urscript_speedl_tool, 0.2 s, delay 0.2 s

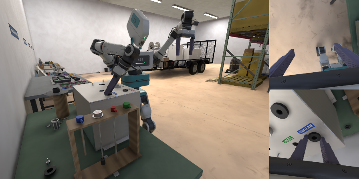R -152 209 679, -55 83 11, -20 -1 -98, 39. L 380 12 990, 0 100 0, -88 0 -47, 128. Base. Camera 522, 0 28 96, 100 2 0

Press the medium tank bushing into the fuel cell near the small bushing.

speedl(in_tool([0.029, 0.000, 0.050, 0.00, 0.00, 0.00]), a=5) # right
rq_move(255) # right
speedl(in_tool([0.000, 0.000, 0.000, 0.00, 0.00, 0.00]), a=5) # left
rq_move(0) # left
set_base([0.000, 0.000, 0.00])
